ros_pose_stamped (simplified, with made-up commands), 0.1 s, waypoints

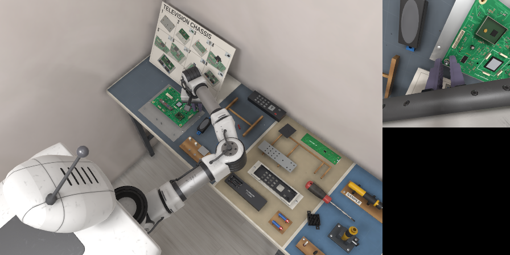R 739 236 28, 0 0 -100, -64 77 0, 14. Base. Camera 245 -395 1282, 28 41 -87, 70 -71 -10
pose: {position: {x: 0.7386, y: 0.2360, z: 0.0283}, orientation: {x: -0.337, y: 0.941, z: -0.001, w: 0.001}}
gripper: {position: 0.0138}
base: {forward: 0.0000, left: 0.0000, turn_left: 0.000}

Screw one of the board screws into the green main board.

pose: {position: {x: 0.7385, y: 0.2366, z: 0.0281}, orientation: {x: -0.447, y: 0.894, z: 0.000, w: -0.002}}
gripper: {position: 0.0000}
base: {forward: -0.0004, left: 0.0008, turn_left: -0.001}
